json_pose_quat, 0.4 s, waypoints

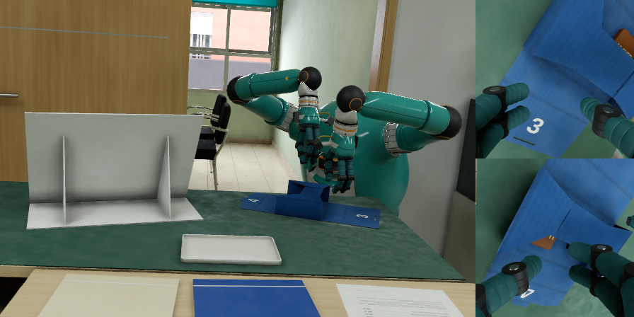R 489 112 134, 22 19 -96, 50 82 27, 23, tips 0 -20 145, 12 20 147, -12 20 147. L 550 243 100, -15 -18 -97, -52 -82 23, 45, tips 0 32 146, 12 -31 147, -12 -30 146. Base. Camera 1769 898 447, -76 -62 -21, -64 77 6
{"right": {"position": [0.489, 0.112, 0.134], "rotation": [0.079, 0.271, 0.952, 0.120], "gripper": 0.023, "thumb": [0.000, -0.020, 0.145], "index": [0.012, 0.020, 0.147], "middle": [-0.012, 0.020, 0.147]}, "left": {"position": [0.550, 0.243, 0.100], "rotation": [0.108, 0.954, -0.277, -0.048], "gripper": 0.045, "thumb": [0.000, 0.032, 0.146], "index": [0.012, -0.031, 0.147], "middle": [-0.012, -0.030, 0.146]}, "base": [0.000, 0.000, 0.000]}

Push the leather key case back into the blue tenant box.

{"right": {"position": [0.511, 0.102, 0.130], "rotation": [0.055, 0.127, 0.987, 0.087], "gripper": 0.024, "thumb": [0.000, -0.021, 0.146], "middle": [-0.012, 0.021, 0.147]}, "left": {"position": [0.523, 0.266, 0.097], "rotation": [0.099, 0.985, -0.136, -0.031], "index": [0.012, -0.030, 0.147], "middle": [-0.012, -0.031, 0.146]}}
